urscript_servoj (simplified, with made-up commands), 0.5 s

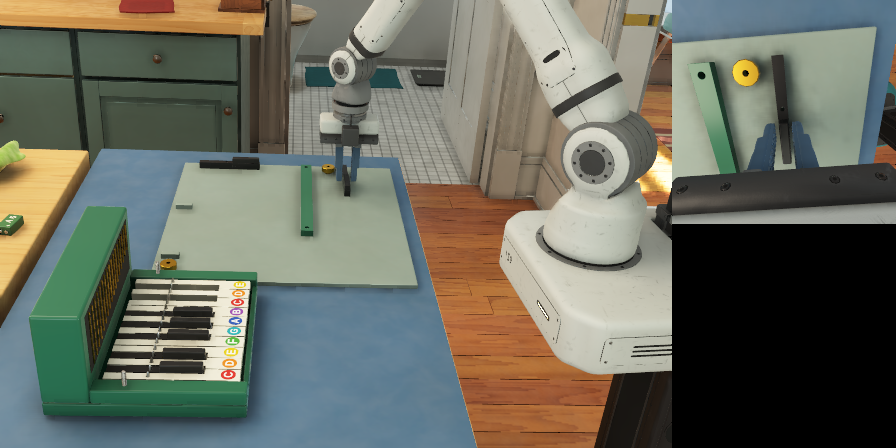R joints 49 36 110 0 35 47, 393 -378 917, 0 0 -100, -100 9 0, 18. Torso joints 551. Camera 647 1046 1571, -15 -87 -47, -99 14 5
servoj([0.8472, 0.6224, 1.9184, -0.0027, 0.6029, 0.8116])
rq_move(214)
set_torso([0.551])

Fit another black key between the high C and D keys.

servoj([0.8471, 0.6167, 1.9182, -0.0026, 0.6085, 0.8116])
rq_move(255)
